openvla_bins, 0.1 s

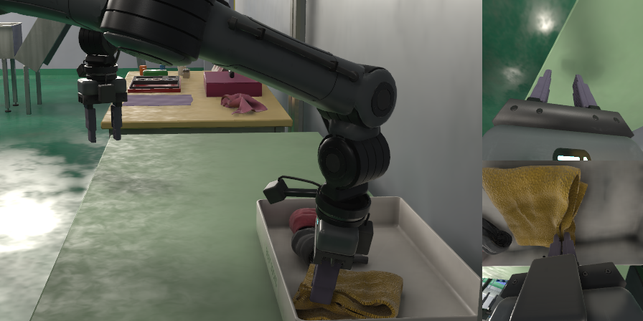R 109 177 1030, -14 87 47, -11 45 -88, 7. L -295 -55 1638, 0 97 24, 90 -11 42, 44. Base. Camera 1260, 0 -97 -24

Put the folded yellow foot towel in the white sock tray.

128 128 128 128 128 128 14 128 128 128 128 128 128 118 128 128 128
